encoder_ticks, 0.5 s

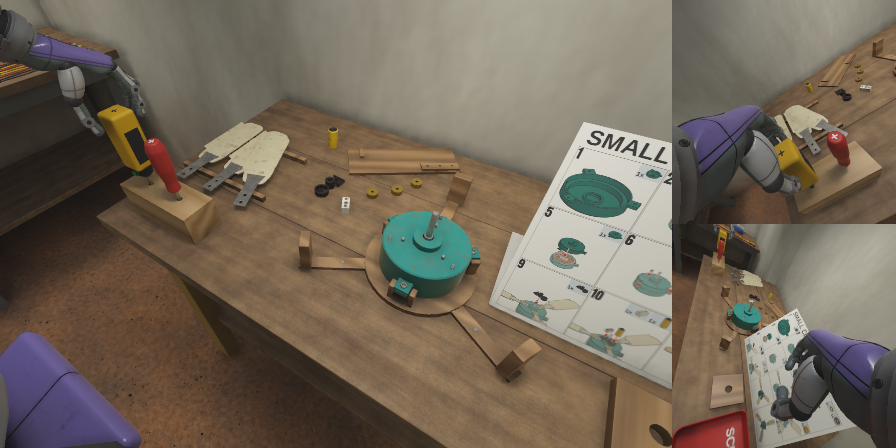R joints 101 75 -41 98 108 -89 -25, 463 -332 322, 0 0 -100, 61 79 0, 16, tips 17 25 106, 17 69 108, 6 44 74, -10 40 66. L joints 134 101 -95 76 105 -67 -27, 390 623 213, 2 -8 -100, -100 1 -2, 58, tips 15 -10 124, 21 -83 126, 4 -83 125, -12 -84 121. Torso joints 410. Base. Head 32 47. Camera 161 43 490, 58 36 -73, 53 -85 0
3192,2896,1578,3169,3274,1035,1759,16,17,25,106,17,69,108,6,44,74,-10,40,66,3569,3202,966,2913,3246,1287,1737,58,15,-10,124,21,-83,126,4,-83,125,-12,-84,121,410,0,0,2048,2415,2582

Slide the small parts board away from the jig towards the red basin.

3192,2896,1578,3169,3274,1035,1759,16,17,25,106,17,69,108,6,43,74,-10,40,66,3581,3175,1063,2889,3206,1184,1767,58,16,-10,125,21,-83,126,4,-83,125,-12,-84,121,410,0,0,2048,2415,2582
